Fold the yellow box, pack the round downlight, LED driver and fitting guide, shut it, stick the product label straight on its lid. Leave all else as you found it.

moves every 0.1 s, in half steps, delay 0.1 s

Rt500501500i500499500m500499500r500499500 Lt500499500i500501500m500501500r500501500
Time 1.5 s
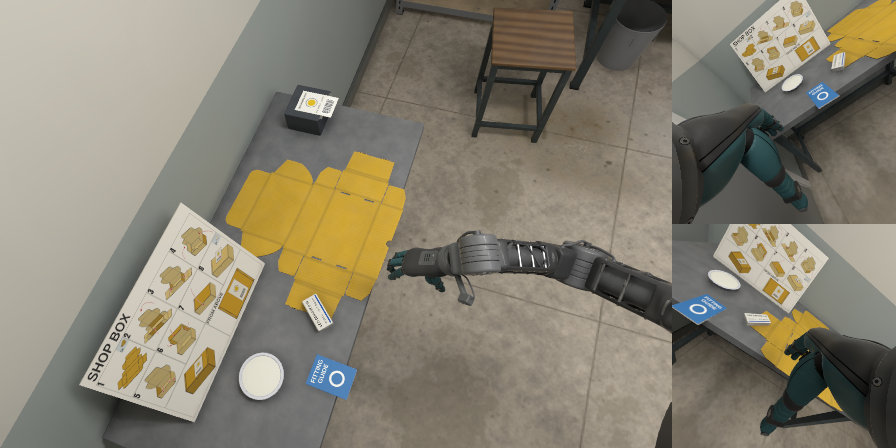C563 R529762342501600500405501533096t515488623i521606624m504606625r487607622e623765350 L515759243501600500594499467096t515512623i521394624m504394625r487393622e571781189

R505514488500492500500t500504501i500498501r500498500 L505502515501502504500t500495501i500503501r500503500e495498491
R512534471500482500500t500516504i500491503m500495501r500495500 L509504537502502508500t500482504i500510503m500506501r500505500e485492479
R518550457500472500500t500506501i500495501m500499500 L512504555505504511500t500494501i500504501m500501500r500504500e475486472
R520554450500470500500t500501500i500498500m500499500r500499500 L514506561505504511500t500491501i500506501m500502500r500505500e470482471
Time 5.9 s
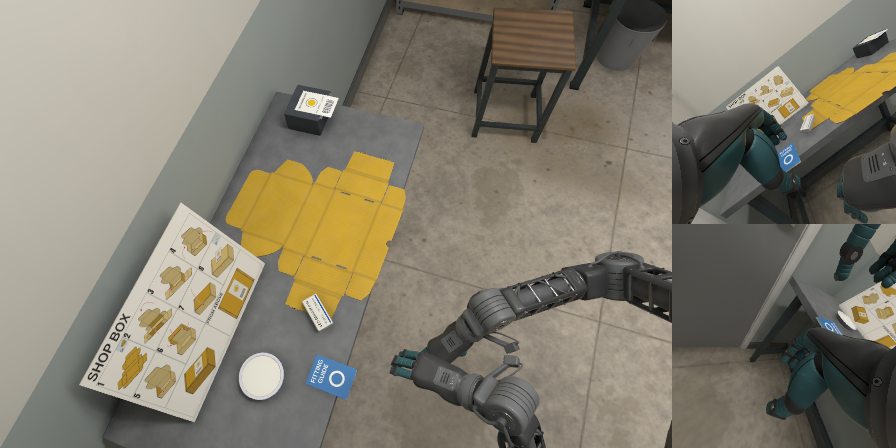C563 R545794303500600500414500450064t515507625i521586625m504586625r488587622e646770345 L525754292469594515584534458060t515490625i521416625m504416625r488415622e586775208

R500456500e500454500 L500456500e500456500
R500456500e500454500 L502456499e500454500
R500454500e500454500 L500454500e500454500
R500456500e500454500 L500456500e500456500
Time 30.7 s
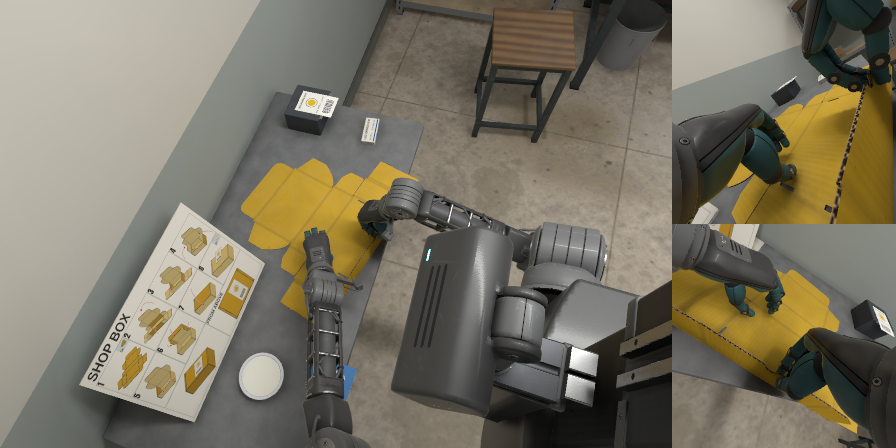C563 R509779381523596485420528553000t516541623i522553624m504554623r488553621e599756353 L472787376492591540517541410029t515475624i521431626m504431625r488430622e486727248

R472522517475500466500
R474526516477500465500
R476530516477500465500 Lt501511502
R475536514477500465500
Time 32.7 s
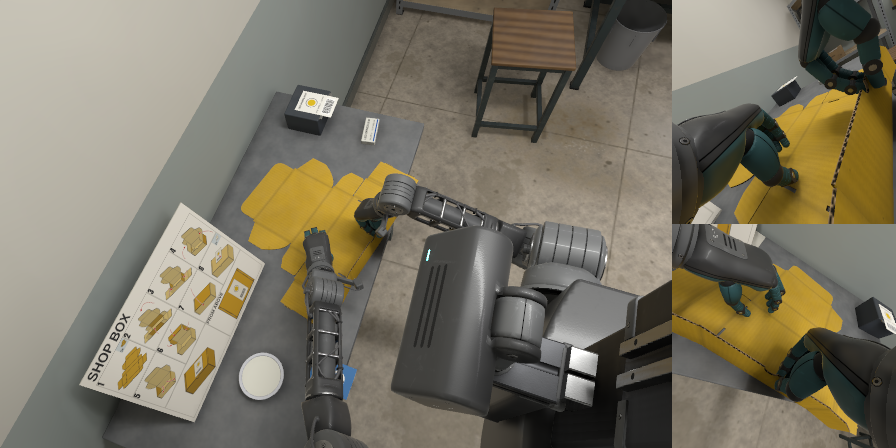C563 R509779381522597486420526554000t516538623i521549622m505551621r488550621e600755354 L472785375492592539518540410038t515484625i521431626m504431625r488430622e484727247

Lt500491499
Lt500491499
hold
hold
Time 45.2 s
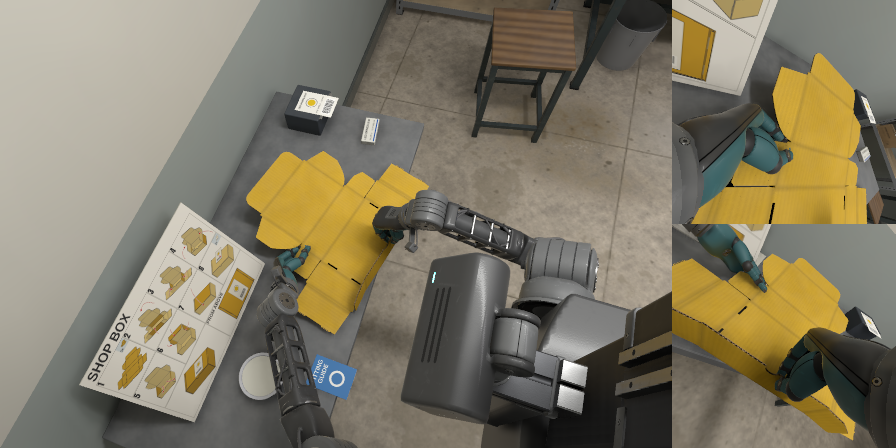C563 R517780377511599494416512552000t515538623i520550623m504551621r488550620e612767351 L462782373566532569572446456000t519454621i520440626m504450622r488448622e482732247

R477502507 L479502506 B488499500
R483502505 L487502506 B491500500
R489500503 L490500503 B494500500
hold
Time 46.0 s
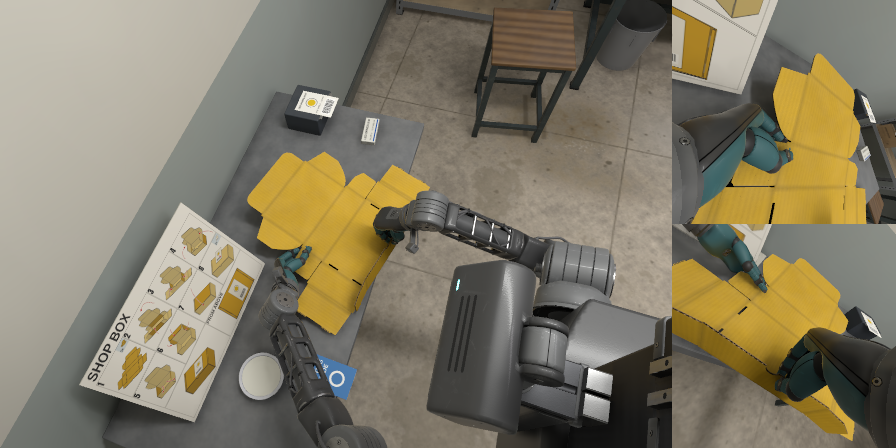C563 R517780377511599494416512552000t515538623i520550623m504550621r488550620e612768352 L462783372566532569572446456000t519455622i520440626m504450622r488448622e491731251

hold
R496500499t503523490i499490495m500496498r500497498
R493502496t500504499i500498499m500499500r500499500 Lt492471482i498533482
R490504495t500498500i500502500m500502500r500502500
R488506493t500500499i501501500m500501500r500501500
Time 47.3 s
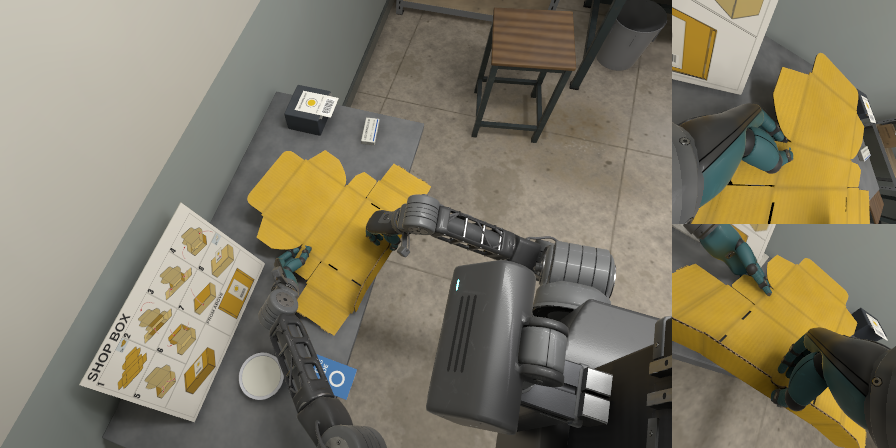C563 R512781375511599493416514552029t515522624i521566625m504566625r488567622e608768353 L462782372566532569572446456000t519455622i521440626m504450623r488448622e491731251

R491504497t501496500i500506500m500506500r500506500
R491502497499502498500t501495500i500507500m500506500r500507500
R490502495t501497500
R490502495t501496500i500506500m500506500r500506500
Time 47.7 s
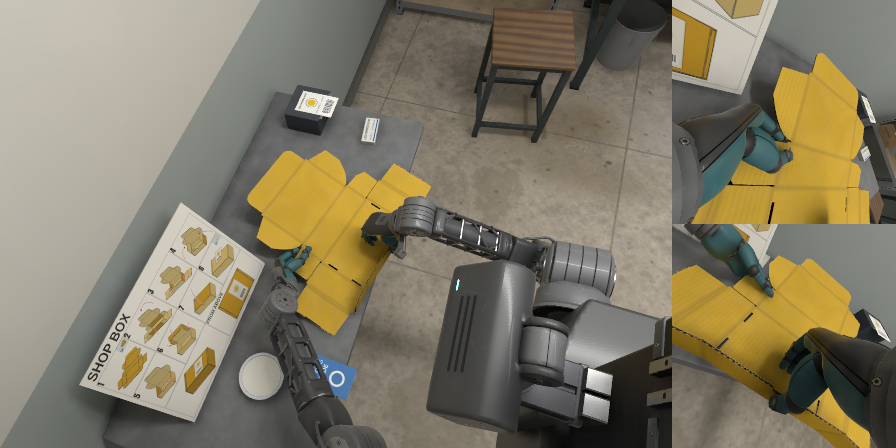C563 R511782374512599493416514552045t515514624i521574625m504574625r488575622e606769353 L462782372566532569572446456000t519455622i521440626m504450623r488448622e491731251

R490504495
R491504497t501497500i500505500m500506500r500505500
R491504497t501499500
R491504497t501498500i500505500m500505500r500505500
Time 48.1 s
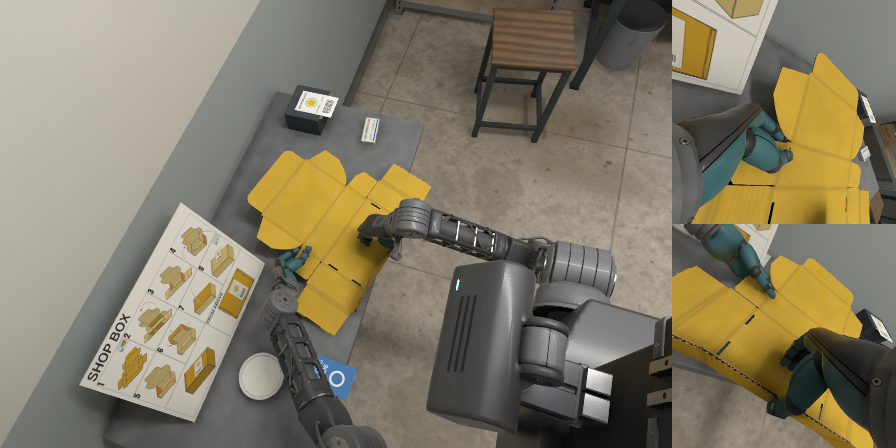C563 R509783373512599492416515553057t515508624i521580625m504581625r488581622e604769353 L462782372566532569572446456000t519455622i521440626m504450623r488448622e491731251

R490504495i500504500
R488502495t501497500i500506500m500505500r500506500
R488502495
R490506495498500499500
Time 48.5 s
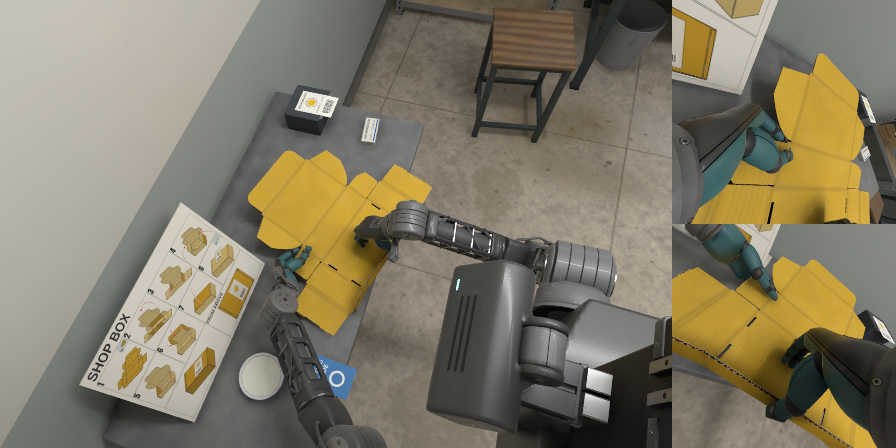C563 R507783373512599492416514553067t515503624i521586625m504586625r488586622e603769353 L462783372566532569572446456000t519455622i521440626m504450623r488448622e491731251

R494518495t501502500
R497528497
R500536500t501503500
R502538499
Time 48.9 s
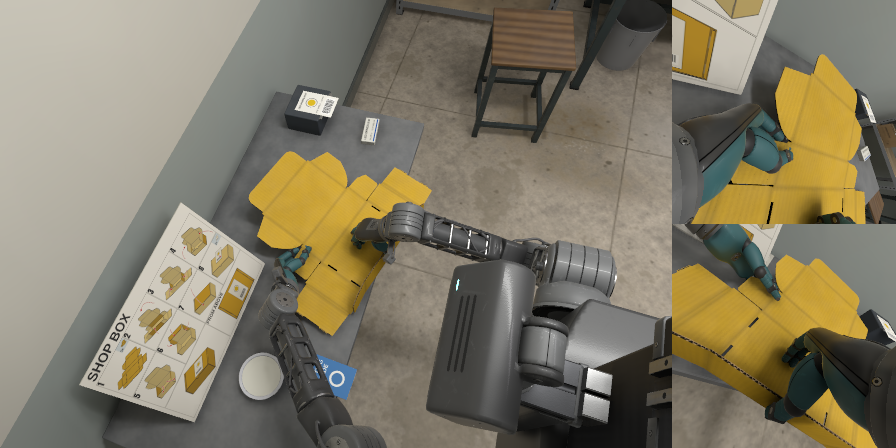C563 R505785372512599492416515553070t515503624i521588625m504588625r487589622e602770352 L462783372566532568572446456000t519455622i521440626m504449623r488448622e491731251

R504536499t500503501
R505528496t500504501m500501501 Lt494471482i498530484m501507497
R505524496i501502501
Rt499505500
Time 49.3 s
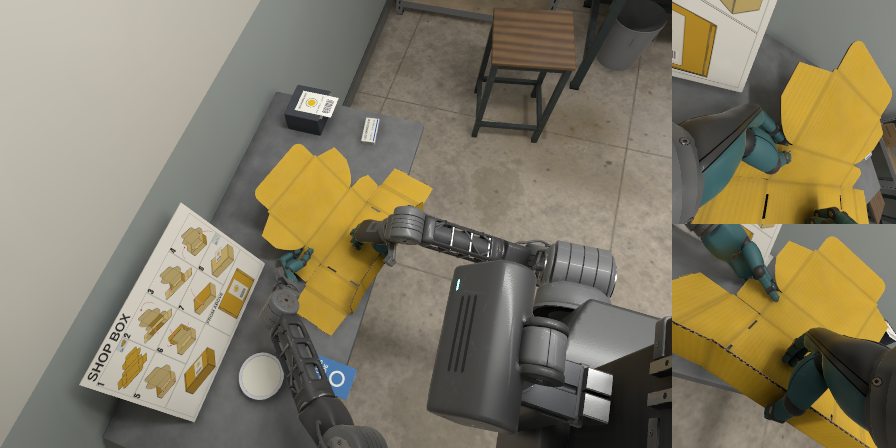C563 R505788372510599493416512553070t516503624i521587625m504588624r487589622e604770351 L463784372566532568572446456000t515455622i521443625m504446624r488448622e491731251

Ri501502501
Rt499505500
Ri501503500
Rt499504501i501504500m500502501r500501500 Lm500509495r499500500
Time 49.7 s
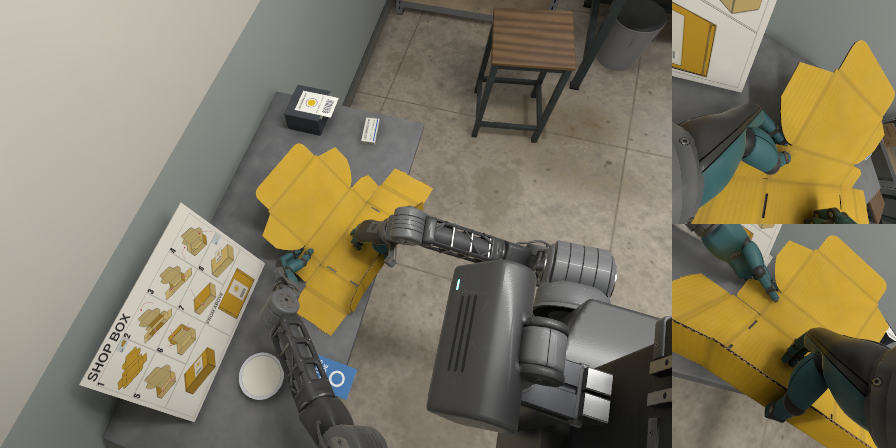C563 R505788372509599493416512553070t516504624i521588626m504589625r487589622e604770351 L463784372566532568572446456000t514455622i520443625m505446625r488448622e491731251

R505522494498504492500i501505500
R506522494498506492500t498502501i501507500m500504501r500503500 L496492501500500500500t498476487i499524488m501508496
R506522492496508495500m499504501 L498492501501500498500t498490496i500510497m501503499r501500500
R506522492496508495500t499501500i501507500 L502492501501502496500t500501500i500499500m500499500r501499500
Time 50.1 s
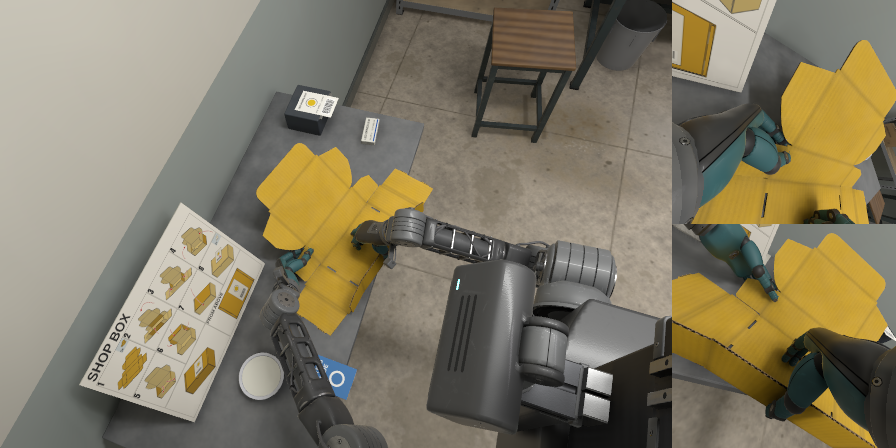C563 R505788372509599494417511555071t514504625i521589626m504591625r487591622e604770350 L463783372566532568572446456000t514456622i521443625m505445625r487447622e491731251

L506494500500504494500t500503500i500497500m500497500r500497500
Rt500499499i501507499 L511494501500504494500t500500499i500500499m500501499r500500499
R505520496 L513496502500504494500t500502500i500500499m500501499r500500499
Rt501498500 L515496502500504494500t500507501i500497499m500497499r500494500
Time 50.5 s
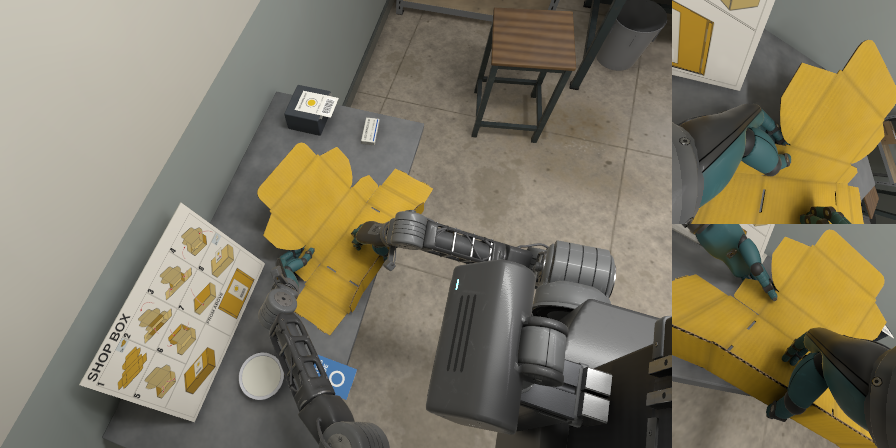C563 R505788371508599494419510558072t514504624i521591626m504592625r487592622e605771349 L463782372568529567569443455003t514457622i520438626m504441626r487443622e492731253

Rm500501502 L518498503500504492500t500511502i500495499m500495499r500493499
Rt502499500 L520498502500504492500t501510502m500495499r501492499
Ri500501500 L520498498506502498500t501510501i500496499m500495499r501491499e485508479
Ri499497500 L522498491511498507500t501509501i501496500m500495499r501490499
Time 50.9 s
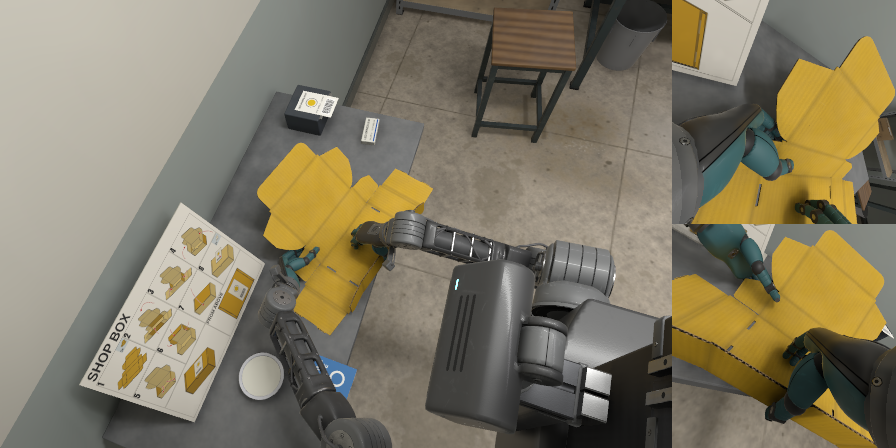C563 R505788372508599494419510558077t515502624i522597625m504591625r487592622e604771349 L465782373571526566566441453021t515467624i520430625m504433625r487435621e493730254

Ri499495500 L523498485514496512500t500508501i501497500m500495499
Rm499503502 L524498484516498512500t500508500i501497499m500495499r500496500
L524498484517500516500t500505500i500500499
L526500484516500518500t500506500i500500499m500497499r499497501
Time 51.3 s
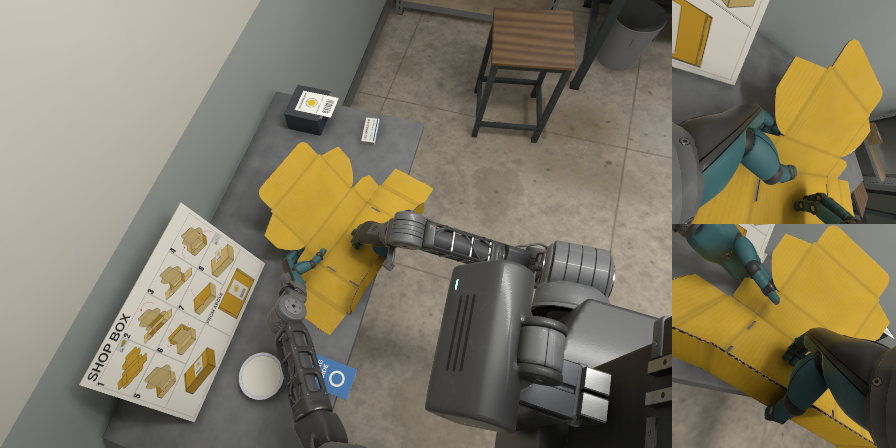C563 R505788372508599494419510558075t515502624i521592625m504591625r487592622e604771349 L468780371567525570571451449041t515477624i521419625m504423625r488426621e487734244

L528502481515500523500e485516458
L528506481516502526500t500506500i500501500m500498500r499495500e490516461
Rm500504503 L528508481515502529500i500503500r500496500
Rt500501501 L528512481514502527500t500506500i500502500m500498500r500494500
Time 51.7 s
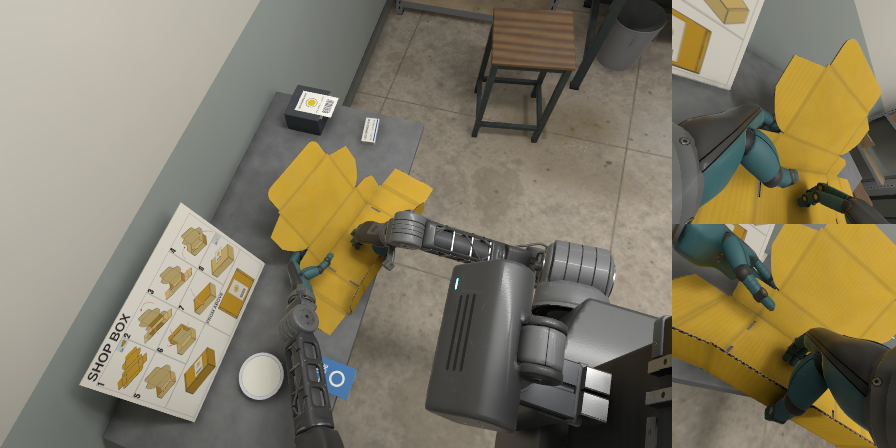C563 R505788372508599494419510558075t515502624i521592625m504591625r487592622e604771349 L471780369562528573578470445052t515483624i522414625m504418625r487421622e485738236

L528510481514502525500
L528512481511502524500t500506500i499502501m500497500r500493500
Rm499505501 L526510482511502524500t500504500
Rm499505501 L524510484511502524500t500505500i499502501m500497500r501493500
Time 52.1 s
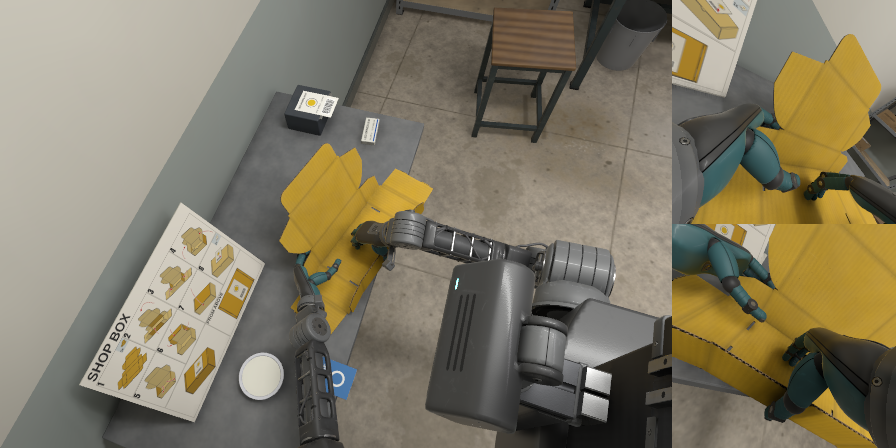C563 R505788372508599494419510558074t515502625i521592625m504591626r487592622e604771349 L475780367557532575581490443063t515489624i522410625m504413625r487414622e485741231

L527512486510500526500e484484488
Rm500506502 L527512486507498529500t500504500i499504501m500498501r501496499
L521510487502496535500
Rt500501500i500496501m500501501r500493500 L518512490496494537500m500499501
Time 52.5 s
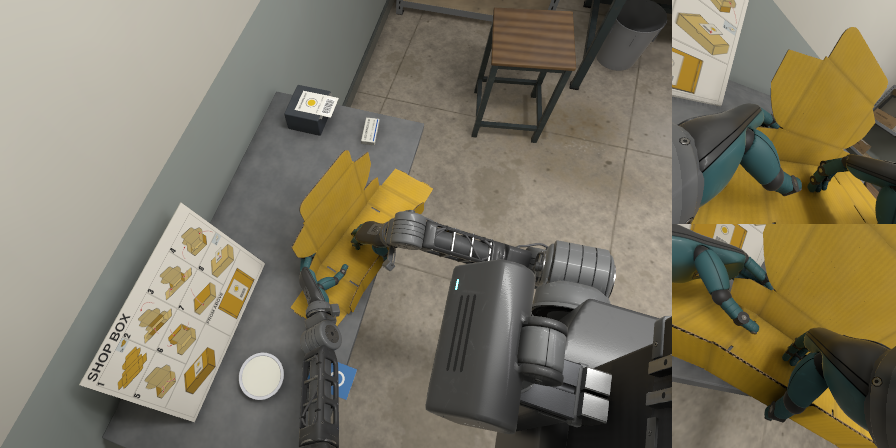C563 R505788372508599494419510558074t515502625i521592625m504591625r487592622e604771349 L478782365550537578582509443070t515494624i520408625m504410625r488408621e482738228

Rt500505500i500494501m500499500 L514512492493492540500m500501500
L513512494491492540500t500502500i501503500r499500501
Rt500505500i500495500m500498500 L511512495489490541500
Rt500505500i500494500m500497500r500498500 L513510496491490538500i502502500r499501501e501474523
